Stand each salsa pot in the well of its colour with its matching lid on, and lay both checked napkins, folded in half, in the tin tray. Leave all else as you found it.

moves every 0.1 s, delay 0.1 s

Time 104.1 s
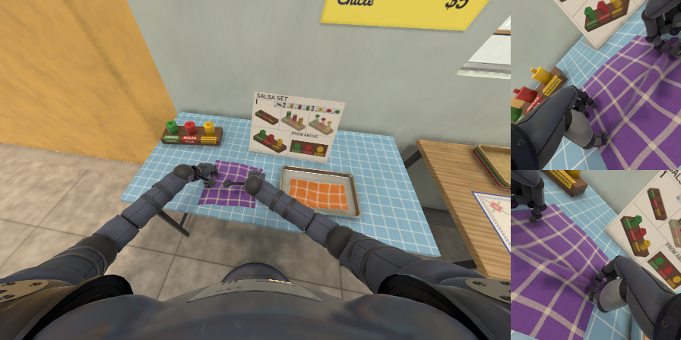C555 R497676350500600500506500600002t516534622i516560624m507543570r491540563l479540557e561622276 L449675360500600501464501407034t515487624i515421625m506457574r490460566l479461559e402613268 E500555

Rt499502501i499499501 Lt500495500i500505500
Rt500504501i500497501 Li500499500
Rt500505500i500496500 Lt500496500i500499500
Rt500506500i501494500 Lt500496500
Rt500507500i501493500 Lt500495500
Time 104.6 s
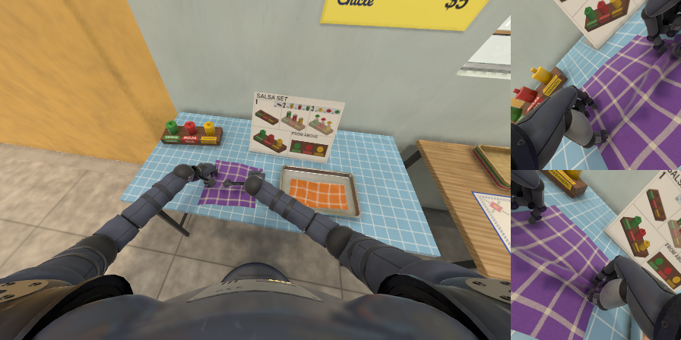C555 R497675350500600500506500600003t515533625i516559626m507544574r490540566l479539560e561622276 L449675360500600500464500407030t515484624i515421625m506457574r490460566l479461559e402613269 E500555

Ri501494500
Rt500502499i501493499
Ri501493498 Lt500495500
Rt501510497r500500499
Rt501519495i502489496m500500498r500500497l500500498 Lt501493499i501507499
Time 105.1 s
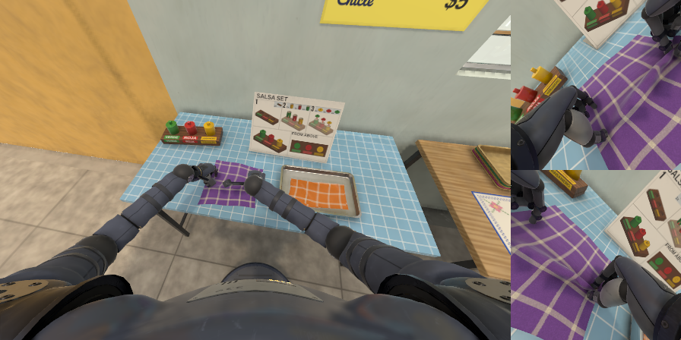C555 R497675350500600500506500600000t515534625i517549625m507544574r490540566l479539560e561622276 L449675360500600500464500407029t515483625i515421625m506457574r490460566l479461559e402613269 E500555

Rt502526491i503483492m500500497l501500497 Lt501485497i502515498m500500497r500500497l500500497
Rt502525491i503481491m500500497r500500497 Lt502478495i503521496
Rt502525491m500500497r500500497l501501497 Lt502480496i502517497m500500497r500500497
Rm500500497r500500497 Lt501486497i501512497m500500497r500500497l501500498
Rm500500497r500500497l500500498 Lt500492498i500508498m500500497r500500497l501499498
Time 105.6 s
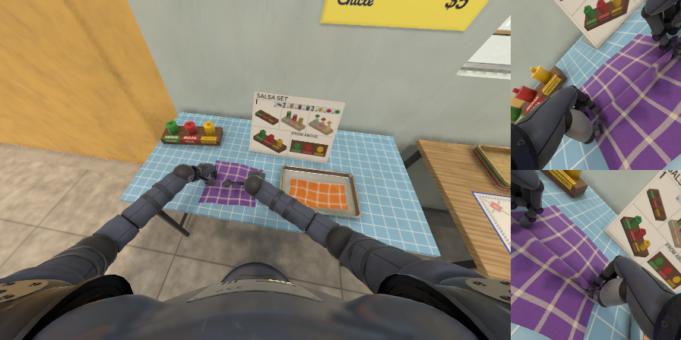C555 R497675350500600500506500600000t515538625i517551625m507544570r491540562l479540556e561622276 L449676360500600500464500407000t517462620i517442622m506457571r490460563l479461557e402613268 E500555

Rm500500497r500500497l500500498 Lt500493499i500507499m500500497l501499498
Rm500500497l500500498 Lt500494499m500500497r500499497l500500498
Rm500500497r500501497l500501498 Lt500492498i501508498m500500497l500500498
Rm500500497l500501498 Lt501490497i502510497m500500497r500499497l500500498
Ll500499498
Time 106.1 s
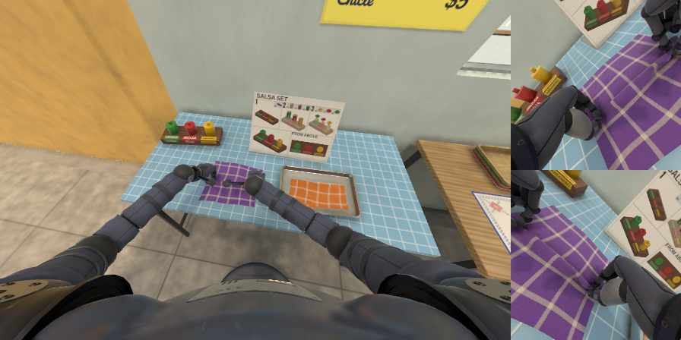C555 R497675350500600500506500600000t515538625i517551626m507544565r491540558l479540553e561622276 L449675360500600500464500407000t516459621i517445623m506457566r490459559l479460553e402613269 E500555

Rm500501498r499501499l500501499 Lt501489497i502511496m500499498r500499498
Rl500501499 Li501512495l500499499
Rr499501499 Lt500488496m500499499r500499499l500499499
Rr500502499 Li502513495m500499499r499499499
R501501501 L500500500t501488495
R501495501 L500494500r500499499
R500486501 L501486501i502514495
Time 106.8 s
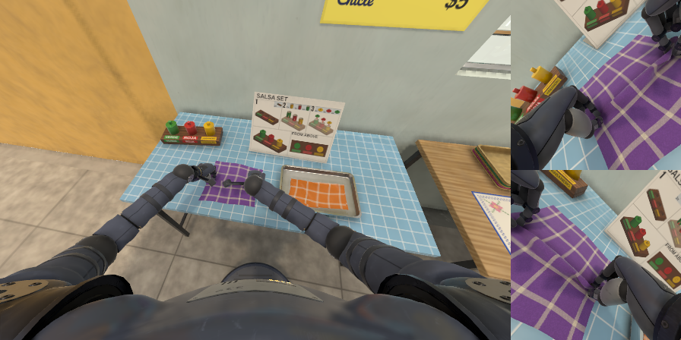C555 R498675350500600500506500600000t515538625i517551626m507545563r490543556l478542551e561622276 L449675359500600500464500407000t516458622i516444624m507455563r490458556l478458551e401613268 E500555

R499476500 L501476501r500499500
R500470499e505495507 L500470500t501487495
R500469499 L500469499t501486495
R500472500 L500472500i502514494
R500484500 L500483501i503515494
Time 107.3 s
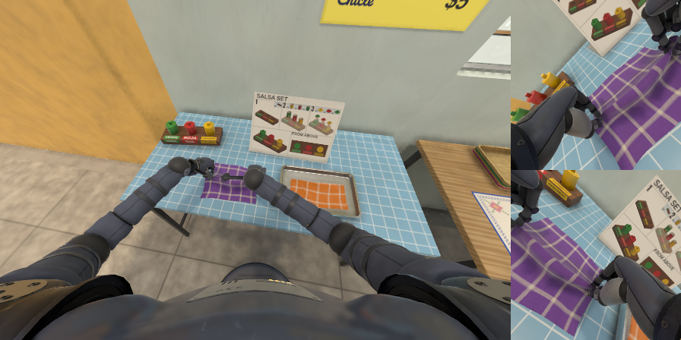C555 R497661350500600500506500600000t515538625i517551626m507545563r490543556l478542551e563621279 L449662359500600500464500407000t516458622i516444624m507455563r490457556l478458551e397610269 E500555

R500494500 Lt501486494
L500500500
hold
hold
R500489500 L500488500
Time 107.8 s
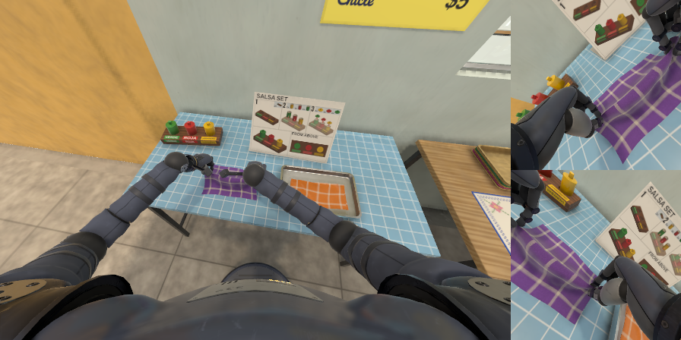C555 R497659350500600500506500600000t515538625i517551626m507545563r490543556l478542551e563620279 L449659360500600500464500407000t517458623i517444624m507455563r490457556l478458551e397609269 E500555

R501476500 L501476499
R504467498500499500500 L504467496500499500500
R509466495500497500500 L509466491500497500500
R520470488500496500500 L519469482500496500500
R530475483500495500500e533497495 L528475473500494500500
